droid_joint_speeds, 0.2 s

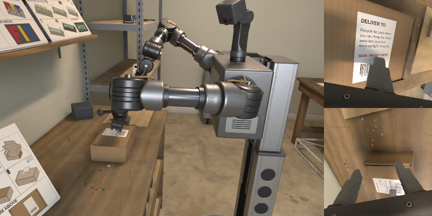R joints 123 27 -119 122 -60 -6 91, 537 -174 1006, 41 9 -91, -91 1 -41, 60. L joints 96 18 -106 99 -42 -1 -13, 559 -16 917, 17 -53 -83, -11 -85 52, 0. Torso joints 693. Base. Camera 292 1072 1437, 6 -94 -35, -100 -7 3

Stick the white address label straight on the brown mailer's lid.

[-0.03, 0.00, -0.01, -0.05, 0.01, 0.01, -0.04, 0.45, -0.06, 0.01, 0.00, 0.13, 0.00, -0.13, 0.05, 1.00, 0.000, 0.000, 0.000, 0.00]
